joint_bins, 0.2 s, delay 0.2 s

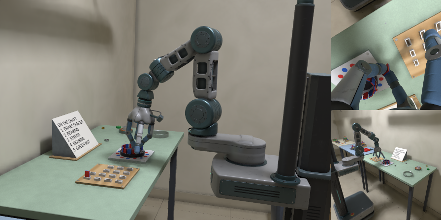R joints 2 12 -6 139 -6 40 -29, 499 -45 96, 14 5 -99, 94 32 15, 1, tips 0 -10 157, 102 0 153, 0 10 158, -102 0 154. Torso joints 567. Base. Camera 106 1176 456, 22 -96 -16, -97 -23 5

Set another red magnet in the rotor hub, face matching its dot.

133 136 131 127 129 122 143 0 128 128 128 128 128 128 128 128 128 128 128 128 128 128 128 128
